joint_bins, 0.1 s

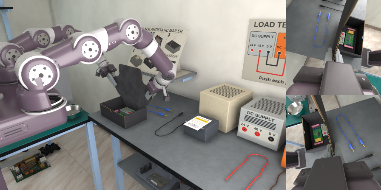R joints 7 72 -7 75 -124 -55 50, 592 -103 153, 10 68 -73, 99 -12 2, 13. L joints 17 73 3 57 -133 -66 52, 596 193 151, 8 -68 -73, -99 -10 -1, 12. Torso joints 776. Base. Camera -114 -851 579, 61 69 -38, 74 -68 -5

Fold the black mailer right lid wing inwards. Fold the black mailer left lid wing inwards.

126 115 137 149 162 145 109 34 129 111 140 150 152 148 116 32 128 128 128 128
